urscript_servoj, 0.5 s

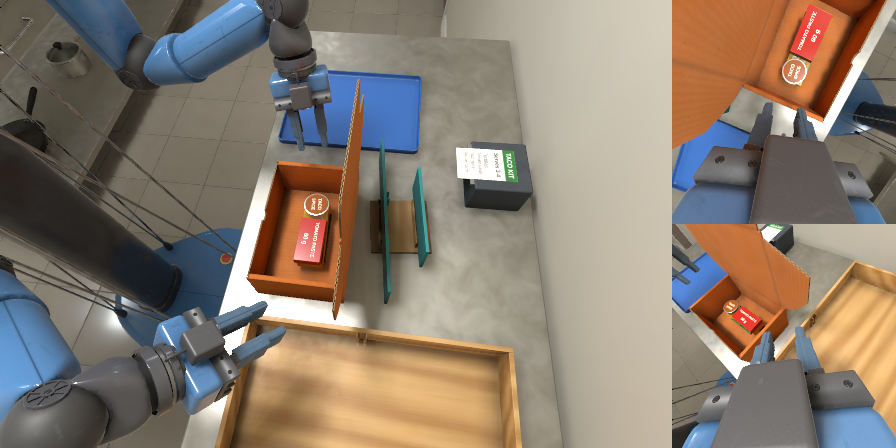R joints 24 -4 118 50 -90 -59, 493 -211 1040, 56 60 -58, 73 -68 0, 32. L joints -1 7 113 21 -109 -67, 490 136 1001, 16 -34 -93, -97 -25 -8, 32. Torso joints 772. Base. Camera 617 -295 1511, -10 46 -88, 99 14 -4
servoj([0.4193, -0.0703, 2.0664, 0.8809, -1.5663, -1.0340]) # right
rq_move(168) # right
servoj([-0.0089, 0.1238, 1.9729, 0.3682, -1.9000, -1.1711]) # left
rq_move(167) # left
set_torso([0.772])
set_base([0.000, 0.000, 0.0000])

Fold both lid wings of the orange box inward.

servoj([0.3224, 0.2409, 1.8771, 0.8667, -1.8023, -1.0442]) # right
servoj([0.3271, 0.2505, 1.8941, 0.8214, -1.9055, -1.0870]) # left
set_base([0.000, 0.000, -0.0001])
